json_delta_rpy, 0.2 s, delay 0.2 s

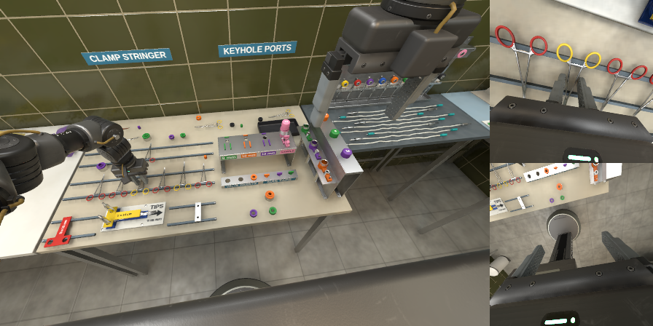R 327 -205 522, 0 0 -100, 0 -100 0, 110. L 610 355 19, 0 0 -100, -2 100 0, 24. Base. Camera 124 -11 698, 61 -9 -79, -14 -99 0

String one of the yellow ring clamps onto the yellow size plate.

{"left": {"position": {"x": 0.2, "y": 0.0, "z": 11.8}, "grip": 0.15}}
